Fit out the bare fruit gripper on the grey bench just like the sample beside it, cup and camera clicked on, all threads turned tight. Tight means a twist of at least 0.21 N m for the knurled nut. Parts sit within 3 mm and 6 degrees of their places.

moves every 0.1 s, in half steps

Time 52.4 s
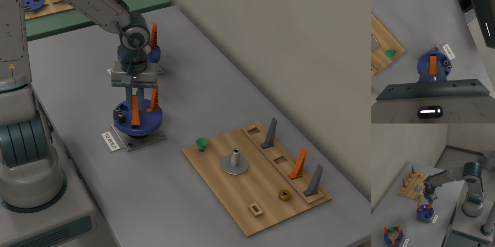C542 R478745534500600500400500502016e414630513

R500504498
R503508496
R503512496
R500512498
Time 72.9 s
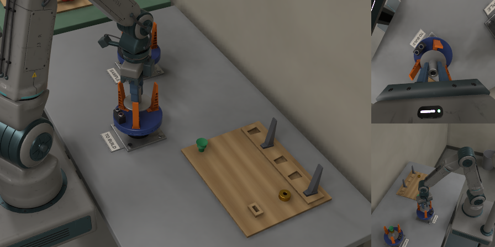C542 R478749547499600500526500597021e439627500

R500544500500498498500
R500534500e509510528
R500524500
R500516500
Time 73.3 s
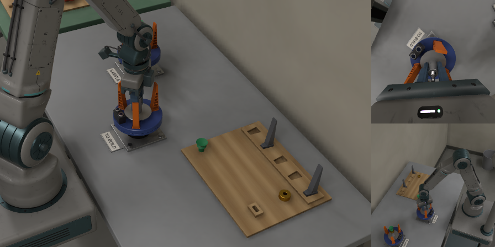C542 R478757547500600500525500597021e441629506

R500510500
hold
hold
R500506500500500500513
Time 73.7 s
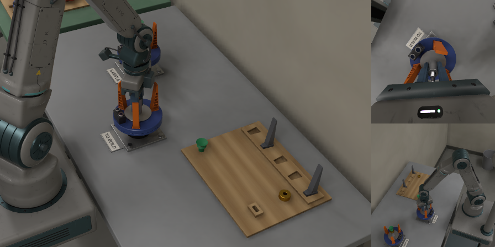C542 R478757547500600500525500597021e442629506

hold
R500504500
hold
R500496500
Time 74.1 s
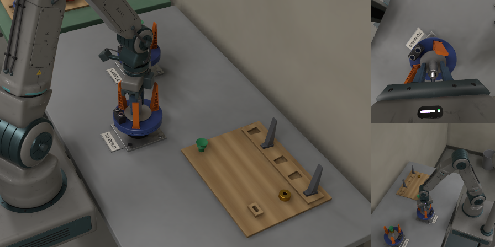C542 R478758547500600500525500597034e442629507

R500486500
R500470500
R500444498
R507426493
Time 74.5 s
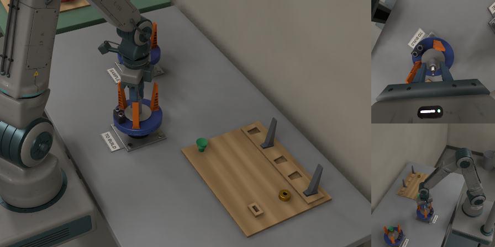C542 R478750547500600500525500597034e439627502

R532412480500502500500
R560412463500504500509
R588434446
R602462437500502502500
